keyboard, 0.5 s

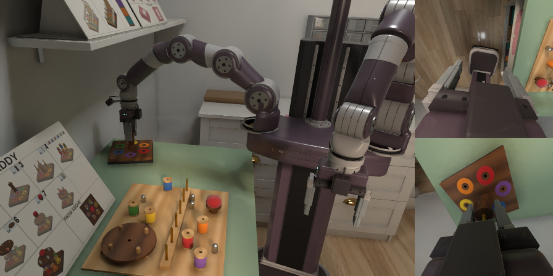R -294 508 1146, 0 100 0, -11 0 -99, 46. L 298 422 558, 0 100 0, -93 0 36, 94. Base. Camera 1377, 2 41 91, 100 -4 0

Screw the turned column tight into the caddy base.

R> w1 q38
